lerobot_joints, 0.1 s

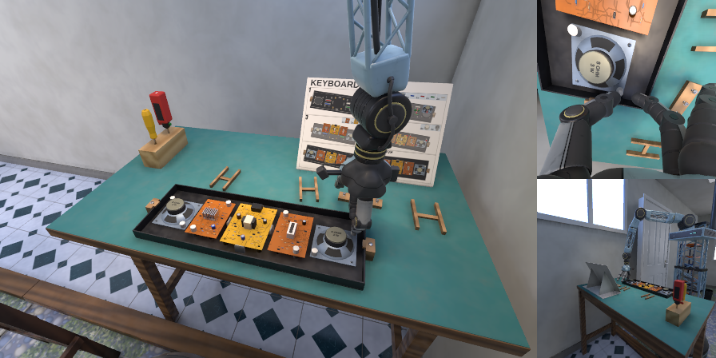R joints 31 77 -5 92 22 12 -76, 581 -360 53, 0 0 -100, 93 38 0, 18, tips 0 -22 176, 30 121 160, 0 19 178, -30 120 160. Torso joints 910. Base. Camera 87 -413 523, 69 41 -60, 48 -88 -4
{"j1.pos": 30.8, "j2.pos": 76.9, "j3.pos": -4.8, "j4.pos": 91.5, "j5.pos": 22.3, "j6.pos": 12.3, "j7.pos": -76.1, "grip.pos": 12, "thumb_x.pos": 0.0, "thumb_y.pos": -22.1, "thumb_z.pos": 176.0, "index_x.pos": 30.3, "index_y.pos": 121.1, "index_z.pos": 160.3, "middle_x.pos": 0.0, "middle_y.pos": 19.1, "middle_z.pos": 178.4, "ring_x.pos": -30.3, "ring_y.pos": 120.4, "ring_z.pos": 160.1, "t1.pos": 910.1, "forward.pos": 0.0, "left.pos": 0.0, "turn_left.pos": 0.0}

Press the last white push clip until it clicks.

{"j1.pos": 29.9, "j2.pos": 77.3, "j3.pos": -5.1, "j4.pos": 90.5, "j5.pos": 22.4, "j6.pos": 13.1, "j7.pos": -75.3, "grip.pos": 12, "thumb_x.pos": 0.0, "thumb_y.pos": -21.6, "thumb_z.pos": 176.1, "index_x.pos": 30.3, "index_y.pos": 124.7, "index_z.pos": 157.3, "middle_x.pos": 0.0, "middle_y.pos": 19.0, "middle_z.pos": 178.3, "ring_x.pos": -30.3, "ring_y.pos": 123.9, "ring_z.pos": 157.5, "t1.pos": 910.1, "forward.pos": 0.0, "left.pos": 0.0, "turn_left.pos": 0.0}
